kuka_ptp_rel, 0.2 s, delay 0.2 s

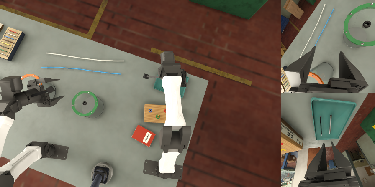R joints 10 34 67 75 118 92, 496 -270 94, 13 -46 -88, 99 14 8, 21. L joints -9 -20 123 48 66 102, 365 239 176, 50 -33 -80, -86 -33 -40, 75. Camera 245 -153 997, 19 3 -98, 16 -99 0

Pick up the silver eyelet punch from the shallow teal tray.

R: PTP_REL {A1 -0.64, A2 3.83, A3 -3.14, A4 1.54, A5 -1.21, A6 3.17}
